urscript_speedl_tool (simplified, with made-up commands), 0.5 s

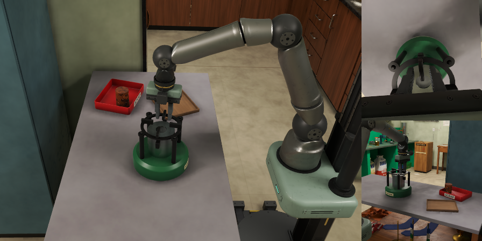R -22 770 1019, 0 100 0, 99 0 -17, 31. Base. Camera 1753, 3 61 79, 100 -5 0

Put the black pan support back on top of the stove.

speedl(in_tool([-0.013, -0.002, -0.102, 0.00, 0.00, 0.00]), a=5)
rq_move(184)
set_base([0.000, 0.000, 0.000])
